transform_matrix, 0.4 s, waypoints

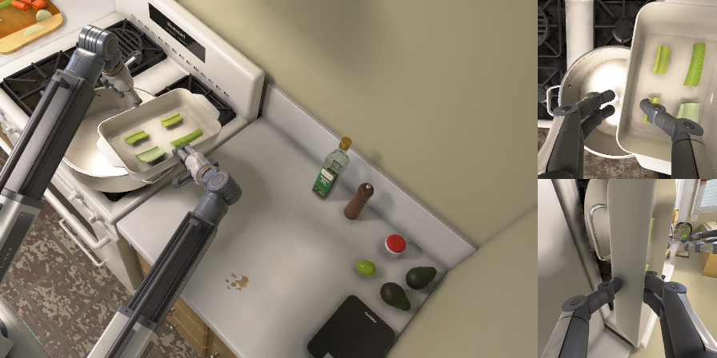R 699 217 224, 17 83 -54, 2 54 84, 9, tips 0 -15 146, 12 11 147, -12 11 148. L 694 426 294, 24 5 -97, -1 -100 -6, 34, tips 0 26 146, 12 -25 147, -12 -25 147. Camera 255 -333 1272, 46 27 -84, 68 -72 14
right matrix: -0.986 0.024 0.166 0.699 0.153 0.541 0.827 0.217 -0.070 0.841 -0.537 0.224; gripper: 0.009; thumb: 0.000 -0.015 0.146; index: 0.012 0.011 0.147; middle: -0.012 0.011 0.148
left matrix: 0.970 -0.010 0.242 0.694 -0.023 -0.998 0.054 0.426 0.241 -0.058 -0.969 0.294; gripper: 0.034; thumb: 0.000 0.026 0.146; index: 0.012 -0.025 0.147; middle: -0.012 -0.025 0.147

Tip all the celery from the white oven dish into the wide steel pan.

right matrix: -0.987 0.003 0.164 0.699 0.145 0.477 0.867 0.220 -0.076 0.879 -0.471 0.228; gripper: 0.000; thumb: 0.000 0.010 0.133; index: 0.012 -0.006 0.139; middle: -0.012 -0.007 0.138
left matrix: 0.971 -0.010 0.239 0.693 -0.022 -0.998 0.051 0.425 0.239 -0.054 -0.970 0.295
